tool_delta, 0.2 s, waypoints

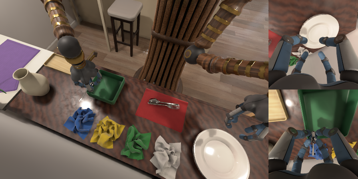R -240 637 368, 0 100 0, 32 0 -95, 30, tips 0 -25 179, 26 0 179, 1 25 178, -24 0 179. L 470 557 111, -14 93 -35, 97 6 -23, 60, tips 0 40 179, 39 0 179, 0 -39 179, -40 0 179. Base. Camera 745, 2 88 47, 100 -2 0

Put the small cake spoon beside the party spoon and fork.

R524513499500500483485t500504499i493498497m500496498r504500498 L500500500500500500501t500500500i500500500m500500500r500500500 B500500500
